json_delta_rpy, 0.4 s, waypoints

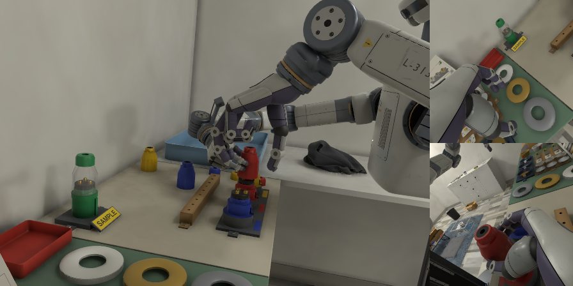R 460 -28 914, -91 13 -40, 14 99 0, 50, tips 16 16 125, 24 81 125, 7 80 125, -10 42 56, -22 42 51. L 417 387 1032, 0 0 -100, -96 26 0, 60, tips 15 -10 124, 24 -84 125, 6 -84 125, -10 -40 66, -22 -39 59. Camera 374 938 1171, 17 -96 -21, -98 -20 9

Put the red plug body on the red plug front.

{"right": {"position": {"x": 0.2, "y": -0.6, "z": -20.8}, "grip": 0.37, "thumb": {"thumb_x": 2.2, "thumb_y": 31.3, "thumb_z": -8.1}, "index": {"index_x": -1.5, "index_y": -16.2, "index_z": -2.1}, "middle": {"middle_x": -0.4, "middle_y": -16.0, "middle_z": -4.0}, "ring": {"ring_x": 0.5, "ring_y": -1.2, "ring_z": 1.3}, "little": {"little_x": 0.5, "little_y": -0.4, "little_z": 0.3}}, "left": {"position": {"x": 0.1, "y": -0.4, "z": 0.5}, "thumb": {"thumb_x": 0.1, "thumb_y": -0.8, "thumb_z": -0.1}, "index": {"index_x": 0.0, "index_y": -0.2, "index_z": 0.0}, "middle": {"middle_x": -0.1, "middle_y": 0.8, "middle_z": 0.1}, "ring": {"ring_x": 0.0, "ring_y": 0.1, "ring_z": 0.0}, "little": {"little_x": 0.2, "little_y": 0.0, "little_z": 0.1}}}
